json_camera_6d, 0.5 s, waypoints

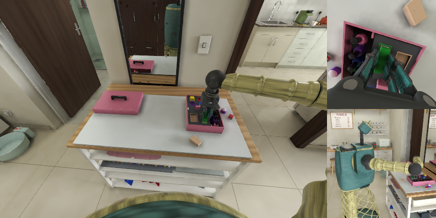R 237 37 745, 0 74 68, -99 -7 9, 23. Base. Head -7 43. Camera 617, 0 -73 -68
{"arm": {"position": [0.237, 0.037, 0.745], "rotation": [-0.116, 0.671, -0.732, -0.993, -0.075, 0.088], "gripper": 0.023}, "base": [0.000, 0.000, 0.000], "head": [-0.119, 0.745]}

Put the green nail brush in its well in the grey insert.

{"arm": {"position": [0.237, 0.036, 0.745], "rotation": [-0.116, 0.669, -0.735, -0.993, -0.076, 0.088], "gripper": 0.038}, "base": [0.000, 0.000, 0.000], "head": [-0.118, 0.745]}
